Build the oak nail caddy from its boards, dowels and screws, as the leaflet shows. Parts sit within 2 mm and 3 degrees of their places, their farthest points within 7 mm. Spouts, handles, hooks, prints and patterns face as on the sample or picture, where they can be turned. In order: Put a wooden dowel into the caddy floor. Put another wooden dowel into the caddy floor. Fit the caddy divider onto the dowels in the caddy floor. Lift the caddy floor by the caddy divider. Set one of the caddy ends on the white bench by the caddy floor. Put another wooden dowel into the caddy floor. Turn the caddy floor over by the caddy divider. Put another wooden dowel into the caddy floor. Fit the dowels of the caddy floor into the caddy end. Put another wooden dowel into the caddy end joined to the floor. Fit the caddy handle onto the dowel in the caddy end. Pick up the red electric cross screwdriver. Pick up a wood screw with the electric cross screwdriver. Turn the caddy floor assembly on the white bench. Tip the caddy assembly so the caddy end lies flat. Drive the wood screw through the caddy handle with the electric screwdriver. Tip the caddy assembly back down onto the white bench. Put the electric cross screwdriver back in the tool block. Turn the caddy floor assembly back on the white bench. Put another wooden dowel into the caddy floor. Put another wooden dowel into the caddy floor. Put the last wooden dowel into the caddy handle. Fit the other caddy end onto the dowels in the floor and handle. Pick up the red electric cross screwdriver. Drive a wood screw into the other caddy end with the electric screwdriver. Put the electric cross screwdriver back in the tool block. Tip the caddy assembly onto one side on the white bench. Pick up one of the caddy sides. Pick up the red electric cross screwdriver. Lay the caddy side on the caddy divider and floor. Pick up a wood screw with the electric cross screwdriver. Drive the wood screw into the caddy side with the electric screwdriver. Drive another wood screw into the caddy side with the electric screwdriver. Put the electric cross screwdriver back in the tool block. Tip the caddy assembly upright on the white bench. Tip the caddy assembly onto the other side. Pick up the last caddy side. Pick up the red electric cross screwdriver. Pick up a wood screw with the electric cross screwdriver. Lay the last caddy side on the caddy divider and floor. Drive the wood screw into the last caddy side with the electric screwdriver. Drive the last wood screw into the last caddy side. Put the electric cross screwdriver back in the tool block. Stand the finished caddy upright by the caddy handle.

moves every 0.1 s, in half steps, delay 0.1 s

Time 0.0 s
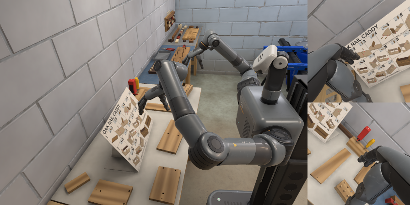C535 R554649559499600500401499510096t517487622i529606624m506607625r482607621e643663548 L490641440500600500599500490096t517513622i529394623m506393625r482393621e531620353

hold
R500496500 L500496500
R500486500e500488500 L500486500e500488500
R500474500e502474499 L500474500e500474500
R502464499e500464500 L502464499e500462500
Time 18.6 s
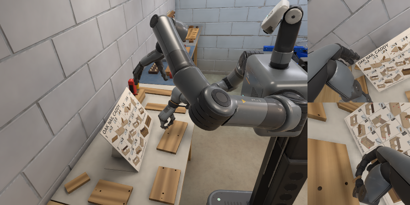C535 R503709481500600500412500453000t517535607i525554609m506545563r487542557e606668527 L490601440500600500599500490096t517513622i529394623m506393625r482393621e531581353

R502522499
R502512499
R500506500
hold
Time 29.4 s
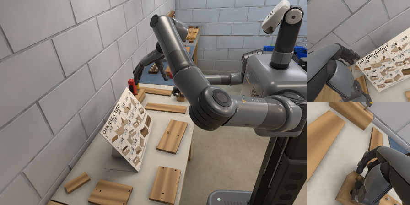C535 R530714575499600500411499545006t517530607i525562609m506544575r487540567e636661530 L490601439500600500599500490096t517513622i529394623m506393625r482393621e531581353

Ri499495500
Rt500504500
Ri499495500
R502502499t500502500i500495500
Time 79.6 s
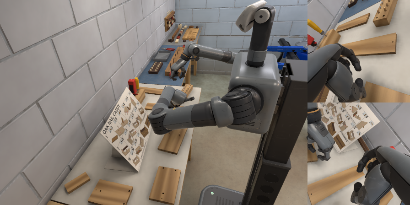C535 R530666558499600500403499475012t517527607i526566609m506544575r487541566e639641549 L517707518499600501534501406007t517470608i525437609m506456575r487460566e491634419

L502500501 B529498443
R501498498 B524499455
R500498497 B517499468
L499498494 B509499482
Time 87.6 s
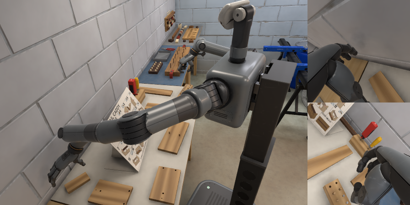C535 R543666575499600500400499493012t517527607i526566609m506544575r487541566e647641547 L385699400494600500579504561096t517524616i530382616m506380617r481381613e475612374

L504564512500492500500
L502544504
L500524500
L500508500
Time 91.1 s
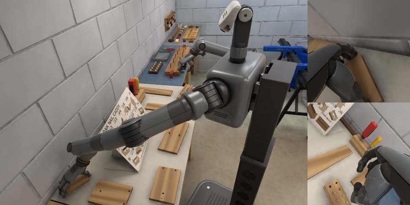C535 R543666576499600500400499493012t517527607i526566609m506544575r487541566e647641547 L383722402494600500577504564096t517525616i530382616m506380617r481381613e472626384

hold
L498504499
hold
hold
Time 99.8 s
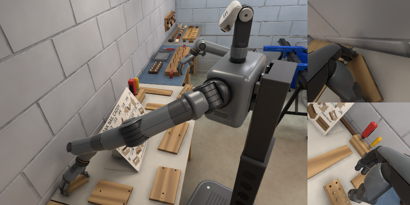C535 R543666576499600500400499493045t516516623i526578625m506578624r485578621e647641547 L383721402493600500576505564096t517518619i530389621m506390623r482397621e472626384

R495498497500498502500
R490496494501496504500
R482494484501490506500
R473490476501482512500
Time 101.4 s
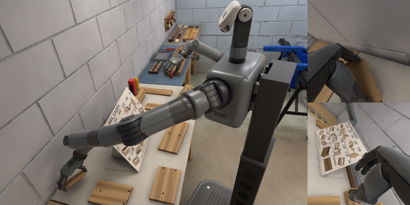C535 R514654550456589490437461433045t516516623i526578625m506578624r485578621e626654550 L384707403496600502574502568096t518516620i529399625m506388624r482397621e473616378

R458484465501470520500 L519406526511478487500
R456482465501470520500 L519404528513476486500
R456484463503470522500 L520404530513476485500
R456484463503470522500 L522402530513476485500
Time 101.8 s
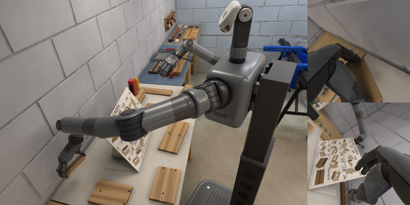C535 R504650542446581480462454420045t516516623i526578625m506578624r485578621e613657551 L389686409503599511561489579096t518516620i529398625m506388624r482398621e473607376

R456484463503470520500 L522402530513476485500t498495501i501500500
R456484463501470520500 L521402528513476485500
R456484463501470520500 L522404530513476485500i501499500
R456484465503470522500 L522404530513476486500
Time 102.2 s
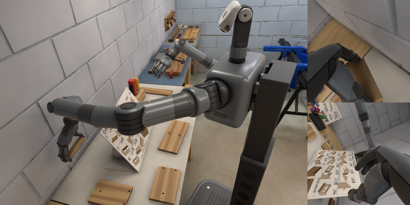C535 R495647535440574469485452414045t516516623i526578625m506578624r485578621e602657551 L393667415510597521546477586096t518516620i529398625m506388624r482398621e473603377

R461486466503474520500 L522406530515476486500
R464486470502476516500 L524410531515476484500
R474490478501482512500 L530424540513476485500t498496501i501499500r500502500
R485494487500488508500 L537442551513478485500i501499500
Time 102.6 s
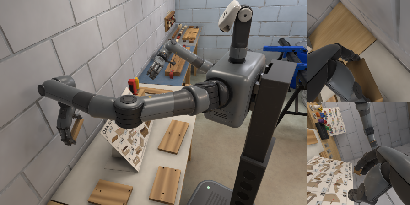C535 R486644527438566457511453412045t516516623i526578625m506578624r485578621e589656549 L398647422515593533527464589096t517516620i529397625m506388624r482398621e473598380

R493498496501494504500 L546464563513478486500i502499500m500512502
L555484573513476486500i502500500m500513502e497498511
L560496576513476485500i502500500
L562500577513476485500i502500500
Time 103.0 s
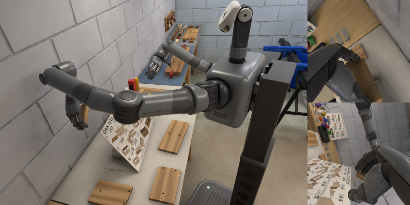C535 R484643525438563454518454413045t516516623i526578625m506578624r485578621e585655549 L410638438518587547504452588096t517516620i529396624m506388624r483398621e471597384

L563502579513476486500i502500500
L561504580513476486500i502500500
L561502580515478484500i502500500
L563502581515478484500i502500500
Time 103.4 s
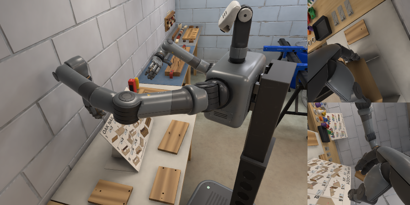C535 R484643525438563454517454413045t516516623i526578625m506578624r485578621e585655549 L423638455517580558483445581096t517516620i529396624m506388624r483398621e470600386

L563502581513476486500i502500500
L563502581513476486500i502500500
L563502579515476486500i502500500
L563502579515476486500i502500500
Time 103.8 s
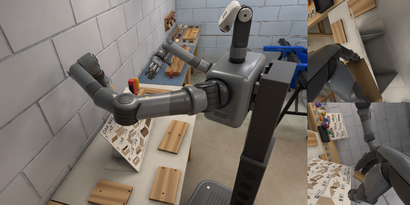C535 R484643525438563454517454413045t516516623i526578625m506578624r485578621e585655549 L437638474514572568463440571096t517516620i529396624m506388624r483398621e469604389

L563504579515476486500i502500500
L563506581515478486500i502500500m499513502
L563514579513478486500i502500500m499513502
L562522577513476486500i502500500m499513502e496518517
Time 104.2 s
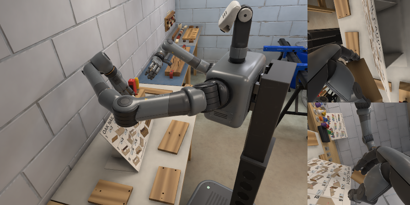C535 R484643525438563454517454413045t516516623i526578625m506578624r485578621e585655549 L450639491508563577445438556096t517516620i529396624m506388624r483398621e468609393

L562528577515476486500i502501500m499513502e498526517
L560534576515476486500i502501500m499513502e498534523
L554536569513478486500i502500500m499513502e499530521
L548534560512480489500i502500500m499513502e500530518
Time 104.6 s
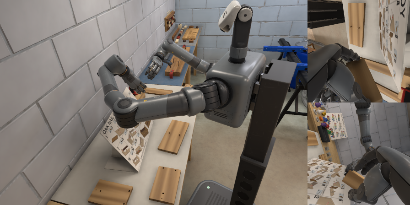C535 R484643525438563454517454413045t516516623i526578625m506578624r485578621e585655549 L463645509499555583430440539096t517516620i529396624m506388624r483399621e467615398

L536524547510486491500i502501500m499513502
L524516529507492494500i502501500m499513502
L512508514504496499500i502501500m499513502
Li502501500m499513502
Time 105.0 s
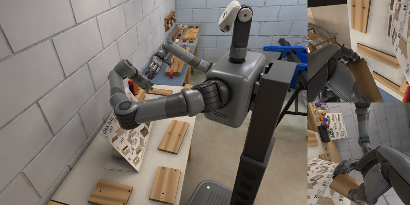C535 R484643525438563454517454413045t516516623i526578625m506578624r485578621e585655549 L470650517494551586423443529096t517516620i529396624m506388624r483399621e467618401

Li502501500m499513502
Li502501501m499513502
Rt500501500i500499500m500499500r500499500 L500500500i502501501m499513502r499501501
R500498498m500500501r500496500 Li502501501m499513502r499501501
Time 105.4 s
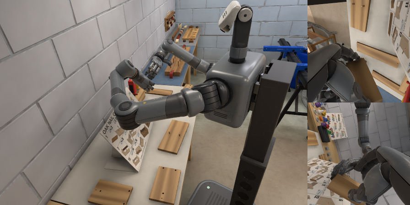C535 R484643525438563454517454413045t516516623i526578625m506578624r485578621e585655549 L470650518494550586423442528096t517516620i529396624m506388624r483398621e468619401

R499498496502502501500t501505500i500497500m500499500 Li502501500m499513502r499502501
R498498492508504500500t500503500i500497500m500497500 Li502500500m499513502r499502500
R498496490512506499500t500503500i500498500m500498500 Li502500500m499513502r499501500
R497494486516506498500t500499500 Li502499500m499513502r499501500
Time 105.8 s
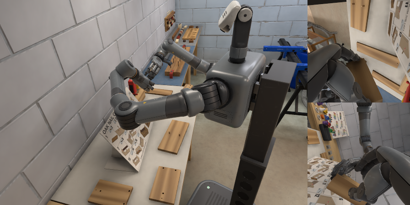C535 R483643524437565458516458411040t517519623i526575625m506577625r485574621e585655549 L470650518494550586423442528096t517516620i529397625m506389624r483399622e468619401

R496494484518508500500t500501500i500499500m500499500 Li502499500m499512502r499501500
R494494483518508500500t500506499i500496499m500498499 Li502500500m499512502r499501500
R494494483518508498500t500501500i500499500m500499500 Li502500500m499513502r499501500
R494496485518508498500t500499500m500499500 Li502500500m499513502r499501500
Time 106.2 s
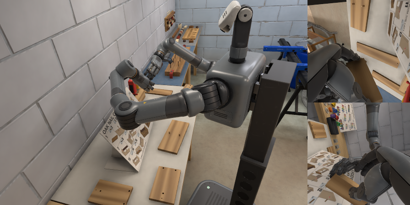C535 R482642521435571471510470405035t517522623i526572624m506575624r485574621e586653551 L470650518494550586423442528096t517516620i529396624m506389624r483399621e468619401

R493500487516506500500 Li502500500m499513502r499501501
R489506490510504500500i500501500 Li502500500m499512502r499501501
R484514494506504499500 Lt499496501i502500500m499512502r499501501
R481522497504502499500 Li502500500m499512502r499501500
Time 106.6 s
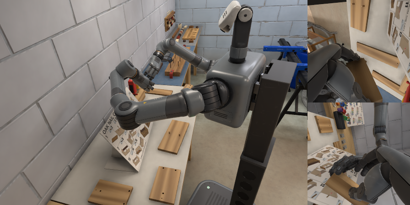C535 R479643519435574482505480402038t517520623i526574624m506574625r485574621e584651552 L470650518494550586423442528096t517516620i529396624m506388624r483399622e468619401

R479524499 Li502500500m499513502r499501500
R482522500 Li502500500m499513502r499501500
R485518499 Li502501500m499513502r499501500
R492514500 Li502501500m499513502r499501500
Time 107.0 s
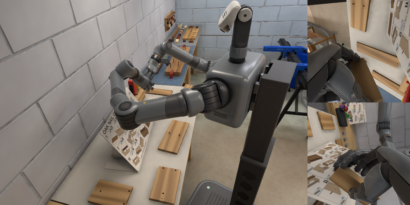C535 R475648519435574482505481402038t517520623i526574624m506574625r485574621e582652551 L470650518494550586423442528096t517516620i529396624m506389624r483399622e468619401

R496508499 Li502500500m499513502r499501500
R498502500 Li502500500m499513502r499501500
Li502501500m499513502r499501500
Li502501500m499513502r499501500
R500500500 Li502501500m499513502r499501500
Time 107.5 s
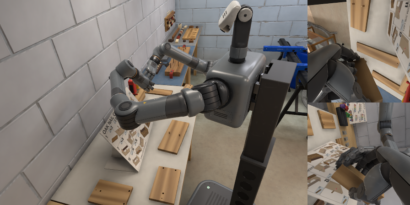C535 R474649519435574482505481402038t517520623i526574624m506574625r485574621e581652550 L470650518494550586423442528096t517516620i529396624m506389624r483399621e468619401

Rm500499500r500498500 Li502501501m499513502r499501500
Rt500504500i500496500m500495500r500494500 Li502501501m499513502r499501500
Li502501501m499513502r499501500
Rt500504500i500496500m500495500r500494500 Li502501500m499513502r499501501
Rt500503500i500496500m500495500r501494500 Li502500500m499513502r499501501
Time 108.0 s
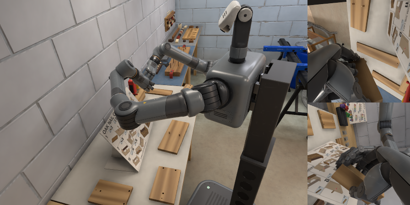C535 R474649519435574482505481402030t517523623i526570624m506570625r486568621e581652550 L470650518494550586423442528096t517516620i529396624m506389624r483399621e468619401

Rt500503500i500496500m500495500r501494500 Li502500500m499513502r499501501
Rt500503500i500496500m500495500r501494500 Li502501500m499512502r499501500
Rt500503500i500496500m500495500r501494500 Li502501500m499512502r499501500
Rt500504500i500496500m500495500r501494500 Li502501500m499513502r499501500
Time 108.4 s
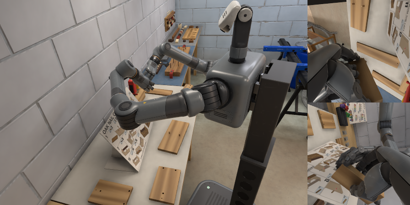C535 R474649519435574482505481402021t517526623i525565624m506564625r486561621e581652550 L470650518494550586423442528096t517516620i529396624m506389624r483399622e468619401

Rt500504500i500496500m500495500r501494500 Li502501500m499513502r499501500
Rt500504500i500496500m500495500r501494500 Li502501501m499513502r499501500
Rt500499500i500496500m500495500r500496499 Li502501501m499513502r499501500
Ri500496500m500495500r500499499 Li502501501m499513502r499501500
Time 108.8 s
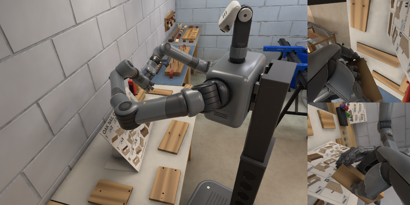C535 R474649519435574482505481402015t517528624i525561625m506558625r487556622e581652550 L470650518494550586423442528096t517516620i529395624m506389624r483399621e468619401

Ri500495500m500500499 Li502501500m499512502r499500500
Ri500495500m500501499 Li502500500m499512502r499500500
Rt500504499i500499499m500498499 Li502500500m499513502r499500500
Rt502525492i499488495m500491497r500496499 Li502501500m499513502r499501500
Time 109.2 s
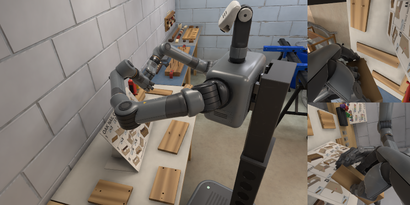C535 R474649519435574482505481402014t517527623i524558625m506557624r487556621e581652550 L470650518494550586423442528096t517516620i529395624m506389624r483399621e468619401

Rt505542481i498478489m500486494r500494497 Li502501500m499512502r499501500
Rt508549471i498472484m500483491r501492496 Li502501500m499512502r499501500
Rt508548472r501492496 Li502501501m499513502r499500500
Ri498471484m500482491 Li502501501m499513502r499500500
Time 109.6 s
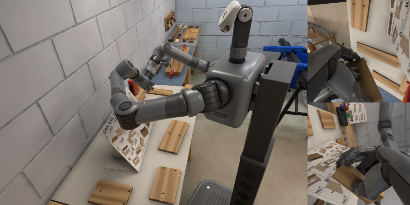C535 R474649519435574482505481402009t517531623i524557624m506556624r487555621e581652550 L470650518494550586423442528096t517516620i529395624m506389624r483399621e468619401

Li502501501m499513502r499500500
Li502501501m499512502r499500500
Li502501500m499512502r499500500
Li502501500m499512502r499500500
Li502500500m499513502r499500500
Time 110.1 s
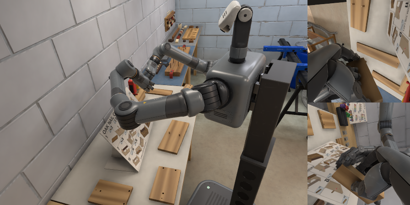C535 R474649519435574482505481402009t517531623i524557624m506556625r487555621e581652550 L470650518494550586423442528096t517516620i529396624m506389624r483399621e467618401

Li502499500m499513502r499500500
Li502499500m499512502r499500500
Li502500500m499512502r499500500
Li502501500m499512502r499500500
Li502501500m499512502r499500500
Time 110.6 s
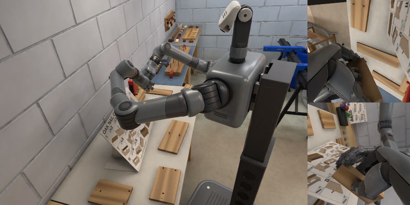C535 R474649519435574482505481402009t517531623i524557624m506556625r487555621e581652550 L470650518494550586423442528096t517517620i529396624m506389624r483399621e468618401

Li502500500m499512502r499500500
Li502499500m499513502r499500500
Li502499500m499511502r499500500
Lt499498500i501500500m500505501
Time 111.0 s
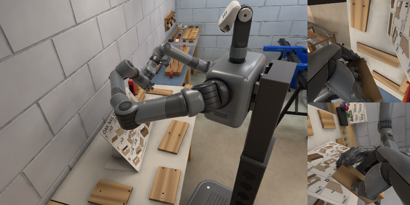C535 R474649519435574482505481402009t517531623i524557624m506556625r487555621e581652550 L470650518494550586423442528096t517517619i529396624m506388624r483399621e467618401

Rm500482490r501493497 Lt500501500i500501500m500499500
Lt500501499i500499500m500499499r500499500
Lt500502499m500498499r500498500
L500500500t500502499i500496499m500498499r500497500
Lt500504498i501495498m500496498r500496500
Lt500510496i502485491m500492493r499486494
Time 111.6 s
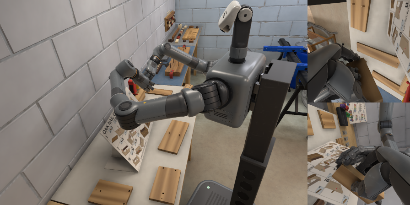C535 R474649519435574482505481402009t517530623i524557624m506555625r487555621e581652550 L470650518494550586423442528096t517520618i529395624m506386623r482397621e468619401

Lt500513491i502479484m500489490r498484491
Lt500509493i502485489
Lt500503495r499490493
Li500499500r499493495
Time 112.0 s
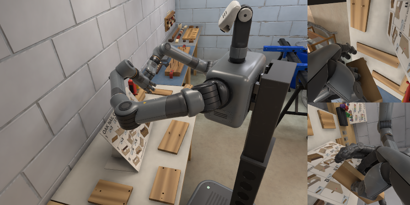C535 R474649519435574482505481402009t517530623i524557624m506555625r487555620e581652550 L470650518494550586423442528096t517532610i531376611m506375613r481381613e468619401

hold
hold
Lm500501500
Ri498472485m500481489
L501498496
